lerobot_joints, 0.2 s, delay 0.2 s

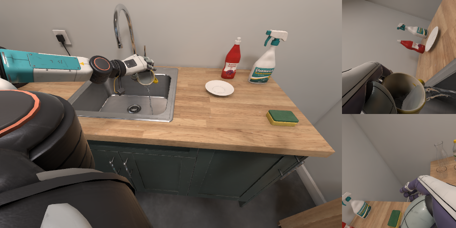R joints 86 42 -63 137 -138 91 -28, 491 -28 331, 52 74 -42, 76 -63 -18, 93, tips 15 -10 122, 21 103 119, 4 105 123, -13 105 119, -28 101 98. L joints 84 117 -104 114 -42 -8 97, 391 598 122, 56 42 -71, -83 29 -48, 74, tips 16 -2 123, 21 -94 122, 4 -87 123, -13 -86 120, -28 -86 105. Torso joints 436. Camera 96 63 439, 46 55 -69, 77 -64 0
{"right_j1.pos": 86.2, "right_j2.pos": 42.3, "right_j3.pos": -62.6, "right_j4.pos": 136.6, "right_j5.pos": -138.3, "right_j6.pos": 91.3, "right_j7.pos": -28.1, "right_grip.pos": 100, "right_thumb_x.pos": 14.8, "right_thumb_y.pos": -9.7, "right_thumb_z.pos": 122.0, "right_index_x.pos": 21.3, "right_index_y.pos": 103.4, "right_index_z.pos": 119.1, "right_middle_x.pos": 3.9, "right_middle_y.pos": 105.1, "right_middle_z.pos": 122.9, "right_ring_x.pos": -12.6, "right_ring_y.pos": 105.4, "right_ring_z.pos": 119.5, "right_little_x.pos": -28.4, "right_little_y.pos": 101.5, "right_little_z.pos": 98.4, "left_j1.pos": 84.3, "left_j2.pos": 117.1, "left_j3.pos": -104.1, "left_j4.pos": 113.6, "left_j5.pos": -42.3, "left_j6.pos": -7.9, "left_j7.pos": 97.2, "left_grip.pos": 79, "left_thumb_x.pos": 15.5, "left_thumb_y.pos": -1.8, "left_thumb_z.pos": 123.1, "left_index_x.pos": 20.8, "left_index_y.pos": -93.8, "left_index_z.pos": 121.8, "left_middle_x.pos": 4.3, "left_middle_y.pos": -87.3, "left_middle_z.pos": 123.2, "left_ring_x.pos": -12.7, "left_ring_y.pos": -85.7, "left_ring_z.pos": 119.6, "left_little_x.pos": -27.8, "left_little_y.pos": -85.9, "left_little_z.pos": 105.3, "t1.pos": 435.7}

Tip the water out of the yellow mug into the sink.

{"right_j1.pos": 86.3, "right_j2.pos": 42.3, "right_j3.pos": -62.6, "right_j4.pos": 136.7, "right_j5.pos": -138.3, "right_j6.pos": 91.2, "right_j7.pos": -28.1, "right_grip.pos": 100, "right_thumb_x.pos": 14.8, "right_thumb_y.pos": -9.7, "right_thumb_z.pos": 122.0, "right_index_x.pos": 21.3, "right_index_y.pos": 103.4, "right_index_z.pos": 119.1, "right_middle_x.pos": 3.9, "right_middle_y.pos": 105.1, "right_middle_z.pos": 122.9, "right_ring_x.pos": -12.6, "right_ring_y.pos": 105.3, "right_ring_z.pos": 119.5, "right_little_x.pos": -28.4, "right_little_y.pos": 101.5, "right_little_z.pos": 98.4, "left_j1.pos": 86.6, "left_j2.pos": 117.4, "left_j3.pos": -107.9, "left_j4.pos": 115.5, "left_j5.pos": -52.9, "left_j6.pos": -12.0, "left_j7.pos": 88.4, "left_grip.pos": 63, "left_thumb_x.pos": 16.8, "left_thumb_y.pos": -45.8, "left_thumb_z.pos": 113.1, "left_index_x.pos": 20.7, "left_index_y.pos": -80.3, "left_index_z.pos": 123.8, "left_middle_x.pos": 4.5, "left_middle_y.pos": -70.3, "left_middle_z.pos": 120.9, "left_ring_x.pos": -12.4, "left_ring_y.pos": -82.3, "left_ring_z.pos": 119.5, "left_little_x.pos": -27.8, "left_little_y.pos": -86.6, "left_little_z.pos": 105.0, "t1.pos": 435.6}
